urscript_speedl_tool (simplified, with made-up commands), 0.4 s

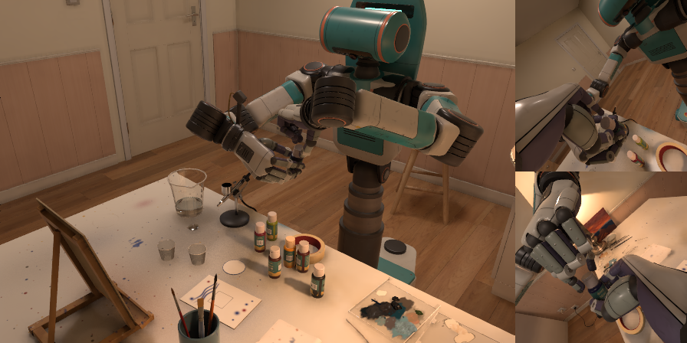R 85 406 882, 88 34 34, 24 30 -92, 23, tips 15 30 122, 20 67 123, 4 67 123, -13 65 120, -28 63 107. L 90 360 867, -13 94 32, 27 34 -90, 14, tips 15 -24 121, 16 -70 123, 6 -36 86, -9 -32 78, -18 -33 70. Camera 1398, 0 44 90, 100 0 0

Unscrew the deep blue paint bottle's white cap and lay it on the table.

right: speedl(in_tool([0.000, 0.000, 0.000, 0.00, 0.00, 0.00]), a=5)
right: rq_move(232)
right: set_thumb([0.000, -0.016, 0.005])
right: set_index([0.001, 0.009, 0.002])
right: set_middle([0.000, 0.006, 0.002])
right: set_ring([0.000, 0.000, 0.000])
right: set_little([0.000, 0.000, 0.000])
left: speedl(in_tool([-0.002, 0.003, 0.015, 0.02, 0.04, -0.01]), a=5)
left: rq_move(222)
left: set_thumb([0.000, -0.003, 0.002])
left: set_index([0.000, 0.000, 0.000])
left: set_middle([0.000, 0.000, 0.000])
left: set_ring([0.000, 0.000, 0.000])
left: set_little([0.000, 0.000, 0.000])
